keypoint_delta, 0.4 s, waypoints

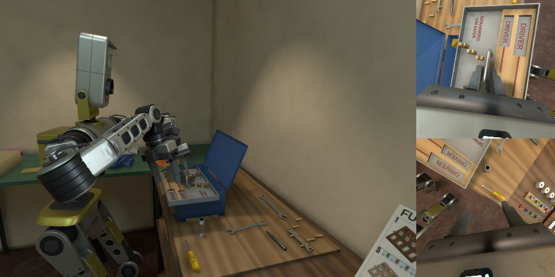R -124 295 713, 26 97 1, 86 -23 -45, 70. L -94 374 966, 39 84 -39, -92 32 -23, 20. Base. Camera 549, 0 22 98, 100 -2 0

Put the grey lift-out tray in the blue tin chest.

R500500500 L536482464425526570428547573 B500500500
